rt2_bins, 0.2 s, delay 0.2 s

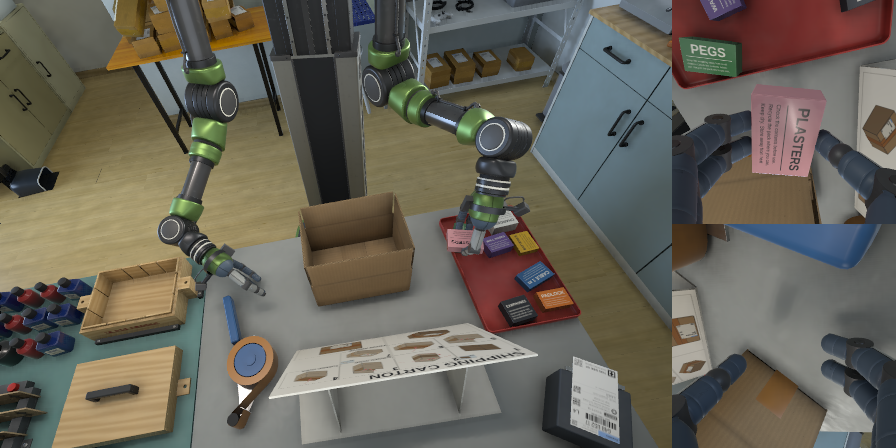R 488 -117 838, 12 63 -77, -63 -55 -55, 60, tips 0 -40 146, 12 38 147, -12 38 146. L 405 390 960, 0 -13 -99, 100 -5 0, 45, tips 0 31 145, 12 -31 147, -12 -31 146. Base. Camera 861 217 1611, -59 -15 -79, -11 99 -11

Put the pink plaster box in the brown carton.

0 128 128 128 128 128 128 132 128 128 128 128 128 128 128 128 128 125 95 145 128 128 92 195 128 128 128 128 128 128 128 128 128 128 128 128
